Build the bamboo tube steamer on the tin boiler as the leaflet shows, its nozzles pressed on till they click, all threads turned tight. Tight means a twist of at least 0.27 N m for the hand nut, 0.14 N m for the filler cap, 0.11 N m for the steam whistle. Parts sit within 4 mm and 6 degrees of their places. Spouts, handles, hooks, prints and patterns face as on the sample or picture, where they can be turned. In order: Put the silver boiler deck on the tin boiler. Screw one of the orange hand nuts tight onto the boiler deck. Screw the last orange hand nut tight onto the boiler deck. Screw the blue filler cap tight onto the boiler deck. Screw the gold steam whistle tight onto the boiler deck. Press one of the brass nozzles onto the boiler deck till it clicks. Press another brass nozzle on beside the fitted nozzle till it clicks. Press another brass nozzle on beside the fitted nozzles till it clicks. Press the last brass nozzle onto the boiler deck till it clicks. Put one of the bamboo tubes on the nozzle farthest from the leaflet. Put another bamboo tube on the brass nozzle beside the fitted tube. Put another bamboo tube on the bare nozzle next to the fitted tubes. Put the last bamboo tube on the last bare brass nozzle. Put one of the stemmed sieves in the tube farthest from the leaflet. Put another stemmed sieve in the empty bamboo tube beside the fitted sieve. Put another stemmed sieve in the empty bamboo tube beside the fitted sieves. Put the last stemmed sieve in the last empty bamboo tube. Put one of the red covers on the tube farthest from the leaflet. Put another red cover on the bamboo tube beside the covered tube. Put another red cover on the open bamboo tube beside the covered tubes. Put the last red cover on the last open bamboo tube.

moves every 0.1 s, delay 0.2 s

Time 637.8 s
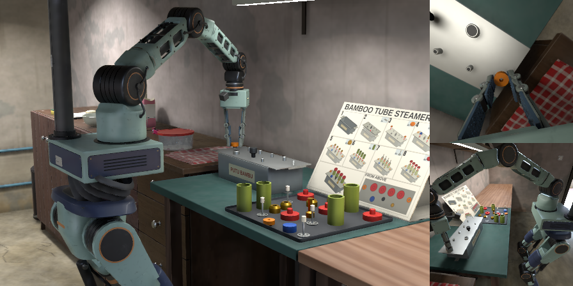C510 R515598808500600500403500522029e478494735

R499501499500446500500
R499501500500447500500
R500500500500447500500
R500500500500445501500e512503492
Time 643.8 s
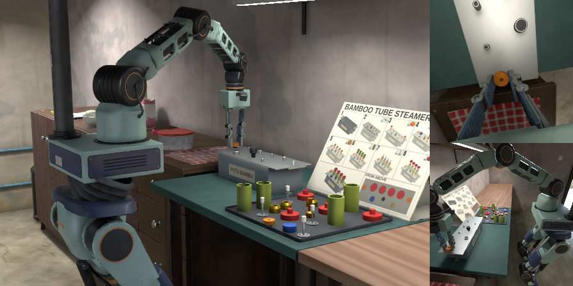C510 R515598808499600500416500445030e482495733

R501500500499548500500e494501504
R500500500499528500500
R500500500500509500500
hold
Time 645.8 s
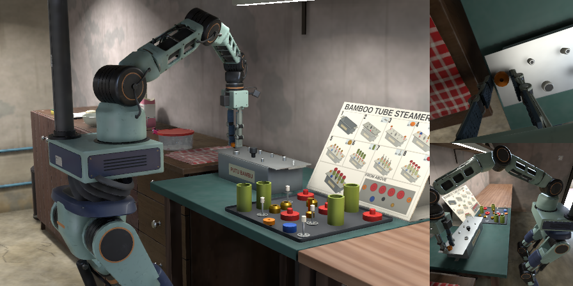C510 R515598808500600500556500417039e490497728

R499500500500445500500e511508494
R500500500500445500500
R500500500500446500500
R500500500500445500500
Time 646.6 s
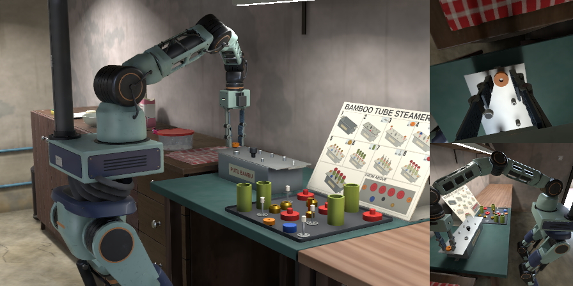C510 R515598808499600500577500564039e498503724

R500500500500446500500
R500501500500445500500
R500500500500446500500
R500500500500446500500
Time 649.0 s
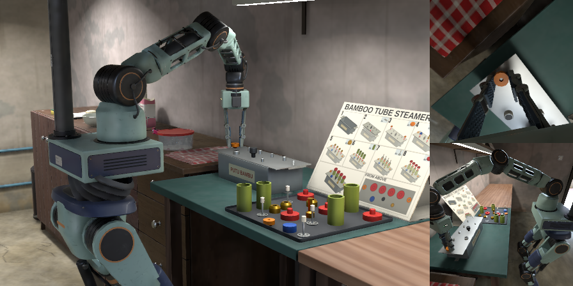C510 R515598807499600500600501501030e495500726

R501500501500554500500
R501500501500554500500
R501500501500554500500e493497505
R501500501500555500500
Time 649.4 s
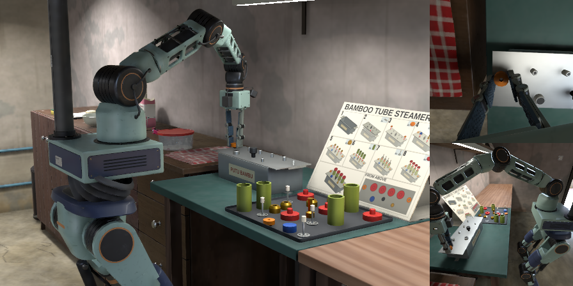C510 R515598808499600500567501426030e491498728

R501500501500554500500
R501500501499555500500
R501500501499554500500
R501500501499554500500
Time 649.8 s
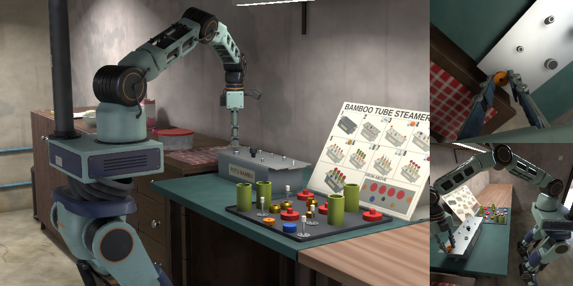C510 R515598808499600500491500400030e487496730

R501500500499554500500e492499505
R501500500499555500500
R501499500499555500500
R501499500499552500500
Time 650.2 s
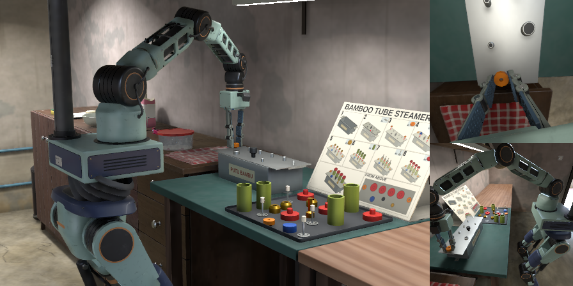C510 R515598808500600500421500439030e483495732

R501499500499547500500
R501499500500528500500
R501499500500511500500
hold
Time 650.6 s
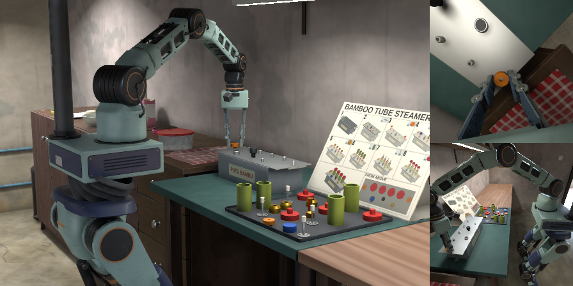C510 R515598808500600500401500513030e478495735

hold
R500499500500478500510
R500499500500457500509e511501494
R501499500500448500500
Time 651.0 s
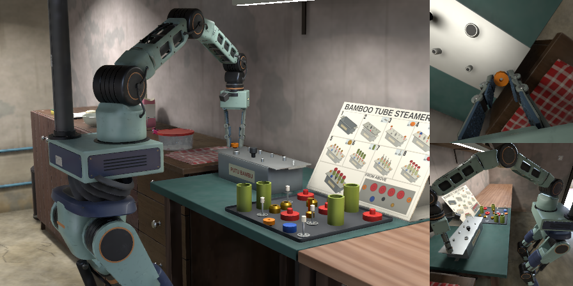C510 R515598808500600500403500523030e478495735

R500500499500446501500
R499501500500446501500
R500501500501446500500
R500501500501446500500
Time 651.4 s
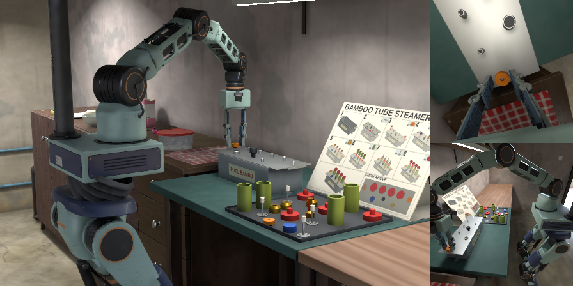C510 R515598808500600500413499452039e482495733

R500500500500446500500
R500500500500445500500e512505494
R500500500500445500500
R500500500500446500500
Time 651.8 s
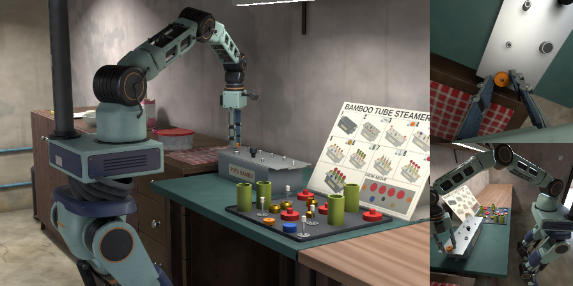C510 R515598808500600500476500403039e486496731

R499500500500446500500
R500501500500446500500
R500500500500445500500
R500500500500446500500e511507494
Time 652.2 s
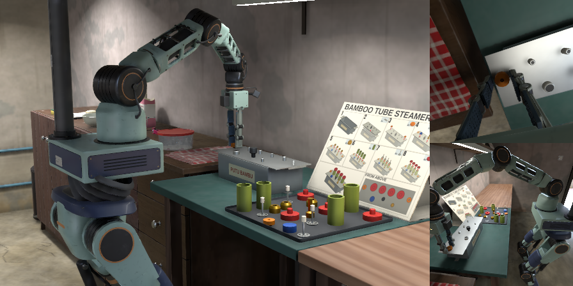C510 R515598808500600500556500417039e490498728

R500500500500445500500
R500501500500444500500
R500500501500446500500
R500500500500446500500
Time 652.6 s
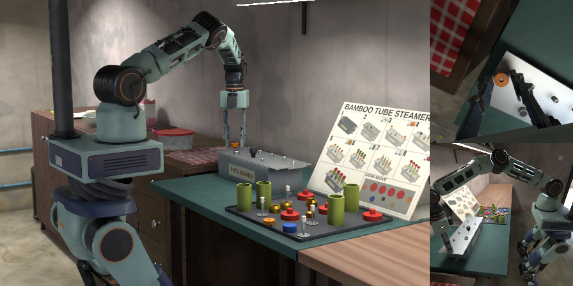C510 R515598808500600500599500487039e495501726

R500500500500447500500
R499500500500446500500e508508496
R500500500500446500500
R500500500500446500500
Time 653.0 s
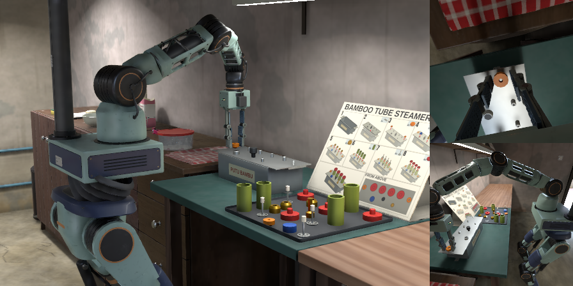C510 R515598808499600500577500564039e497503725

R500500500500446500500
R500501500500445500500
R500500500500445500500e507509496
R500500500500445500500
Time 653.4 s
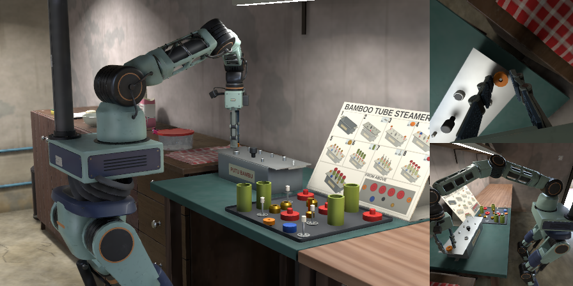C510 R515598808499600500504500600039e500506723

R500501500500446500500
R500500500500447500500
R500500500500456500485
R500500500500493500500
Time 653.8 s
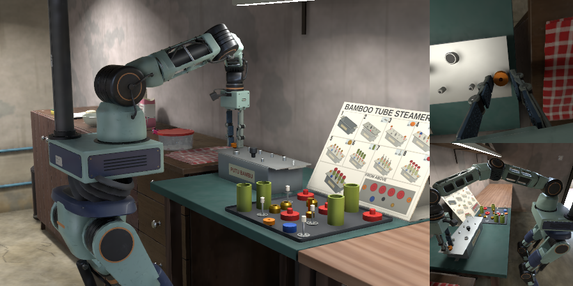C510 R515598808499600500429500571039e503510722

R500500500500530500500e500499498
R499500500500549500500
R499500500500555500500
R499500500500554500500
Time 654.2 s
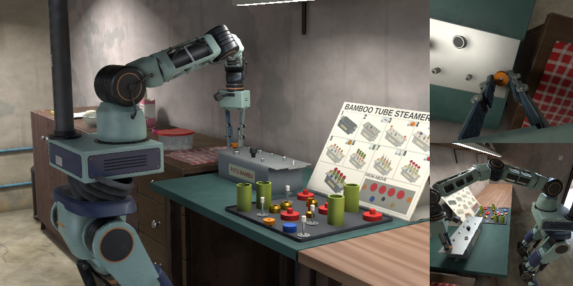C510 R515599808500600499419500559030e503511722

R499500501501554500500
R499500501500555500500e496495501
R499500501500556500500
R499500501500554500500
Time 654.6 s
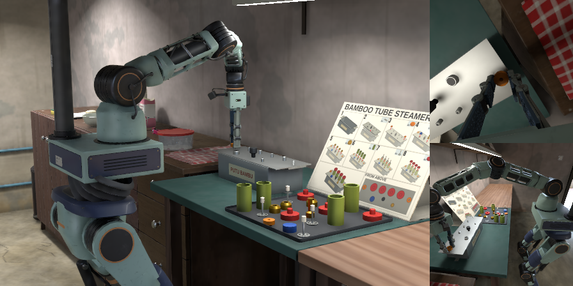C510 R515599808499600500489500599029e501507723

R499500502500554500500
R499500502500554500500
R499500502500556500500
R499500502500556500500e493494503
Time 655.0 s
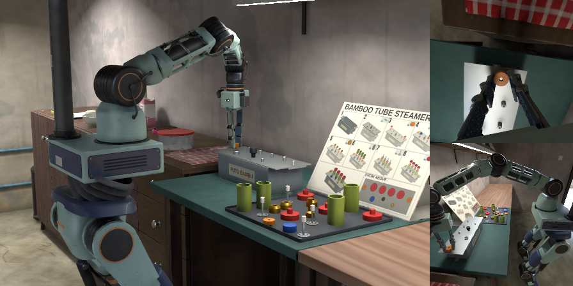C510 R515599807499600500566501575029e499504724

R500500502500555500500
R500500502500554500500
R500500502500554500500
R501500502500555500500
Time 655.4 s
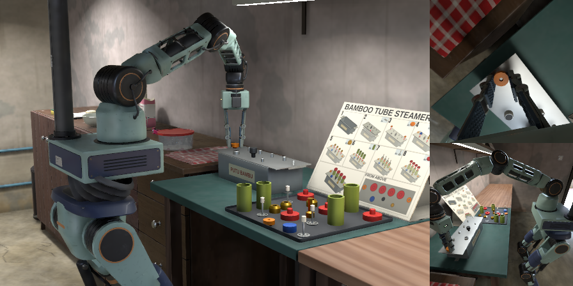C510 R515599807499600500600501500029e495501726

R501500502500554500500e493497505
R501500502500555500500
R501500502500555500500
R501500502500554500500
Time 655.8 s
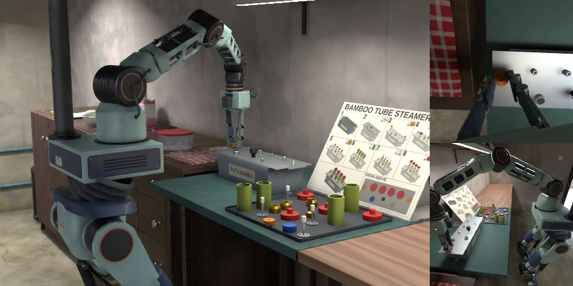C510 R515599807499600500568501426029e492498727

R502500502499554500500
R502500501499555500500e492499506
R502500501499554499500
R502500501499555499500
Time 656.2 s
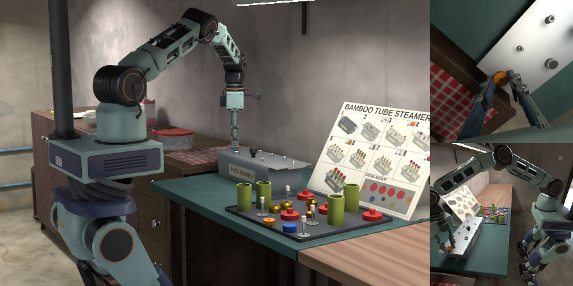C510 R515599808499600500490500400029e487497730

R501500501499555500500
R501500500499555500500
R501500500499555500500
R501500500499554500500e493501505
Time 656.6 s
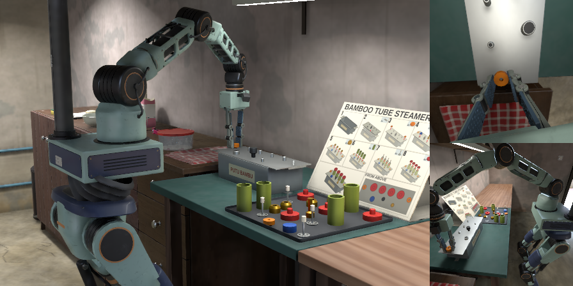C510 R515599808499600500421500439029e483495732

R501500500499547500500
R501499500499529500500
hold
R500499500500502500500
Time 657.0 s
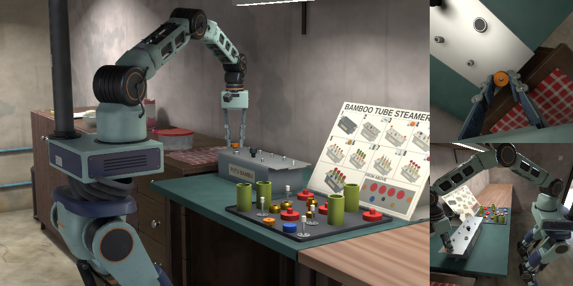C510 R515599808500600500401500514029e479495735

hold
hold
hold
hold
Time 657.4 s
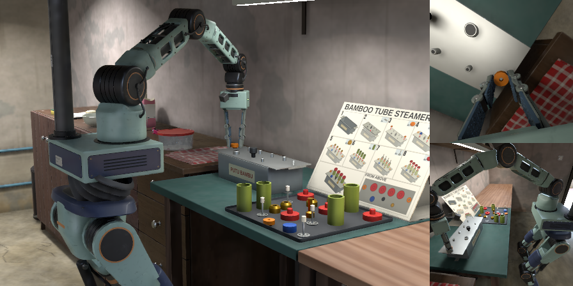C510 R515599808500600500403500523029e479495735

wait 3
R500498500500478500510
R500499500500457500500
R500498500500448500500
R500499499500447500500
R500501500500445500500
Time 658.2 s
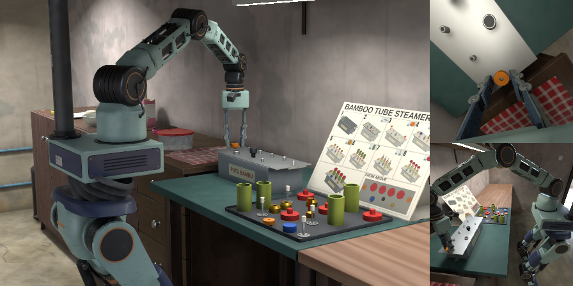C510 R515598808500600500402500482039e480495734

R500501500500446501500
R500501500500446501500e513505493
R500501500500446500500
R500500500500446500500
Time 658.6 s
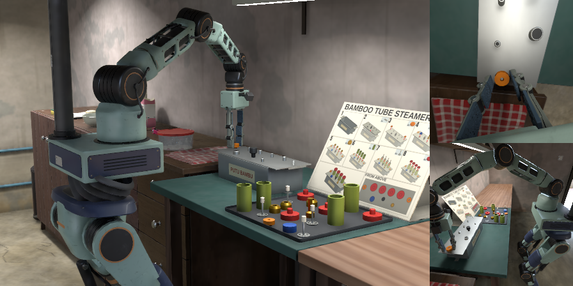C510 R515598808500600500448499415039e484496732

R499500500500446500500
R500500500501446500500
R500500500500445500500
R500500500500447500500e512507494
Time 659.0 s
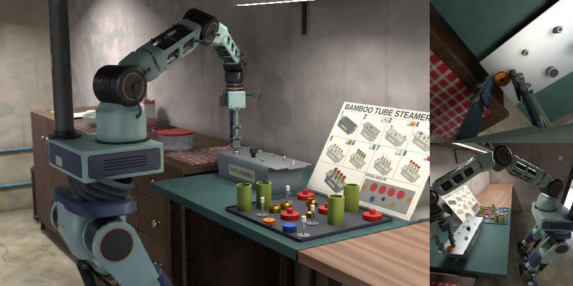C510 R515598808500600500527500404039e488497730

R500500500500455500484
R501500499500491500500
R499500500500528500500
R500500501500548500500
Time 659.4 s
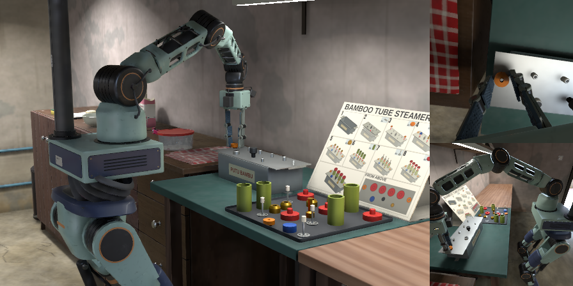C510 R515598808500600500582500443033e493499727

R499500501500553500500
R499500501500555500500
R499500501500554500500
R499500501500554500500e493498505
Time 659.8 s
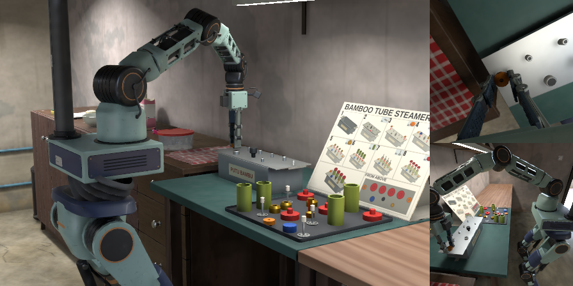C510 R515598808500600500524500403030e489497729

R499500502500555500500
R499500502500555500500
R499500502500552500500
R499500502500539500500
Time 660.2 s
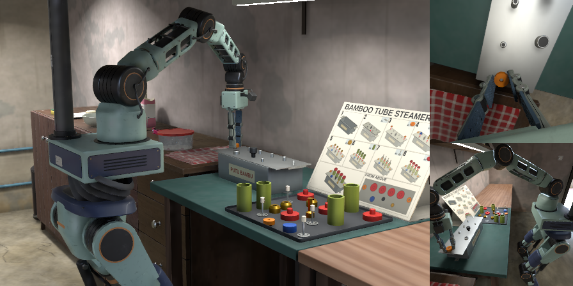C510 R515598808500600500444500417030e486496731

R500500503500526500500
R500500503500520501500
R500500503500518501500
R500500503500518500500
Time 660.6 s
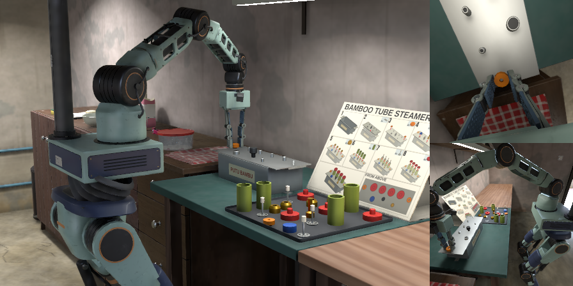C510 R515598808500600499410500457030e482495733

R500500503501520500500
R500500503501529500500
R500500503501537500500
R500499503501525500500e498499501
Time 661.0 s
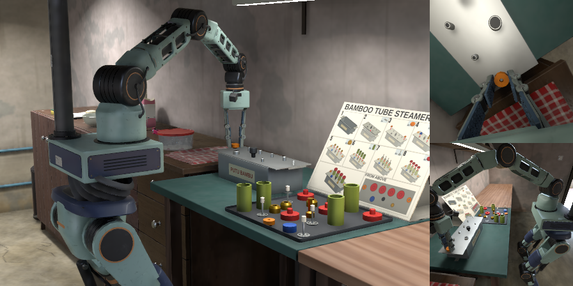C510 R515598808500600499401500488030e480495734

R500499503501509500500
hold
hold
R500500500500500500500
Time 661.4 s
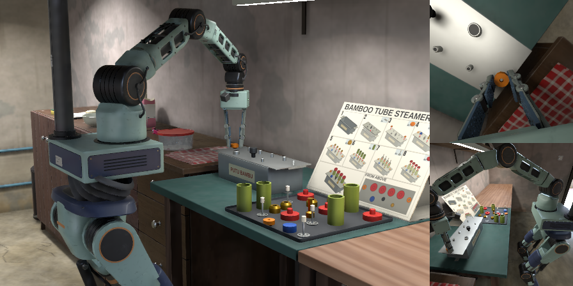C510 R515598808499600499402500518030e479495735

hold
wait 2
R500500502501479500510
R500500503501459500509
R500500503501450500500
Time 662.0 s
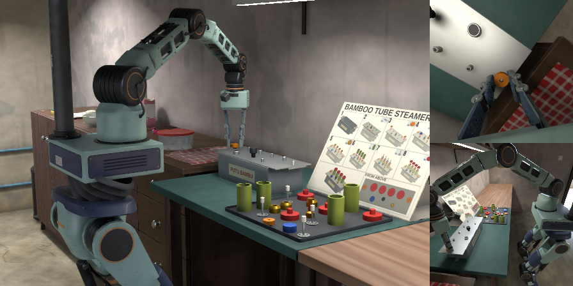C510 R515598808499600499401500514030e479495735

R500500500500447500500
R501500499500446500500
R500500500500446500500
R500500500500444500500e512503493
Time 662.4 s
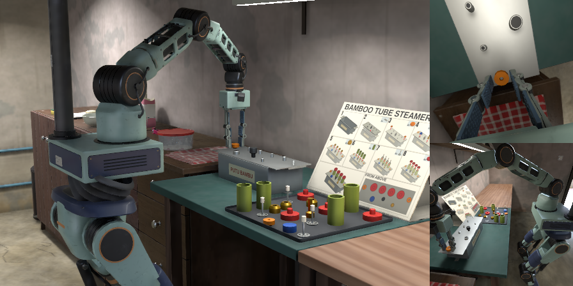C510 R515598808500600500419500442039e482495733

R500500500500445500500
R500500499500445500500
R500500499500445500500
R500500500500444501500
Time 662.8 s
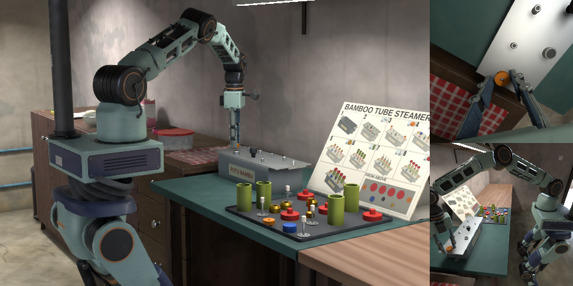C510 R515598808500600500488500401039e487496731

R500501500500445501500
R500501500500449500500e510505493
R500500500500460500485
R500500500500493500500
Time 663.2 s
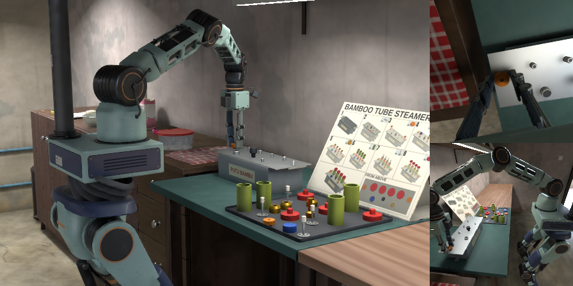C510 R515599808499600500566500425039e490498728

R500500500500528500500
R499500500500547500500
R499499500500553500500
R499499500500555500500e492496504
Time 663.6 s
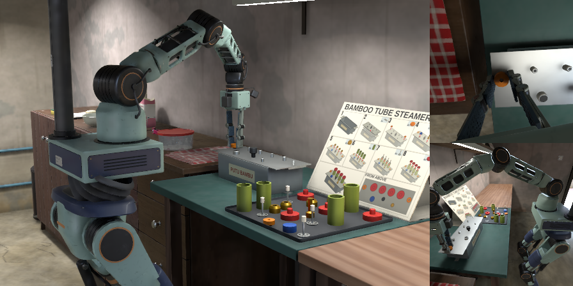C510 R515599808500600500561500421030e491499728

R499499501500552500500
R499499501500540500500
R499499501500525500500
R499499501500519500500
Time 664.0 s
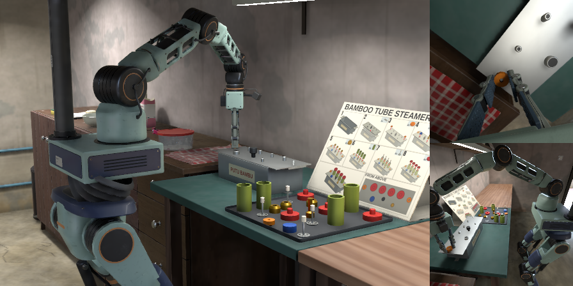C510 R515599808500600500487500401030e488497730

R499499501500518500500
R499499501500518500500
R499499502500520500500
R499499502500533500500
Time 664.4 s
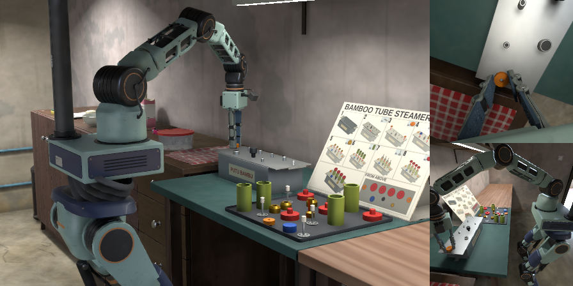C510 R515599808500600500458500409030e486496731

R499499502500547500500
R499499502500554500500e492499506
R499499502500553501500
R500499502500551501500
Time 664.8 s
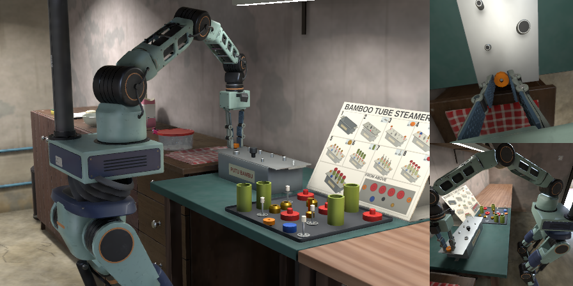C510 R515599808500600500415500447030e482495732

R500499502500546500500
R500499502500527500500
hold
hold
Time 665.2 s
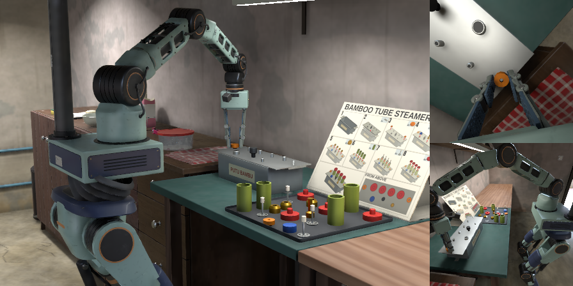C510 R515599808500600500401500514030e479495735

hold
R500500500500500500500
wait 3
R500499501501480500510
R500499502501460500509
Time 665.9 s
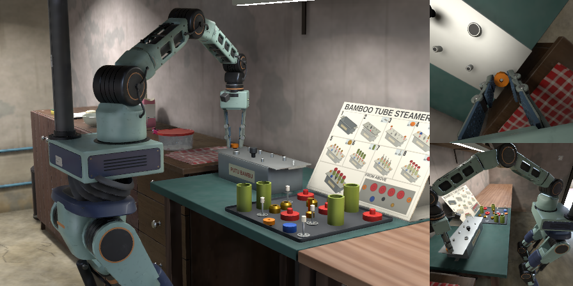C510 R515599808500600499402500518030e478495735

R500499501500450500500
R500500500500447500500
R501500500500446500500
R501500500500445500500
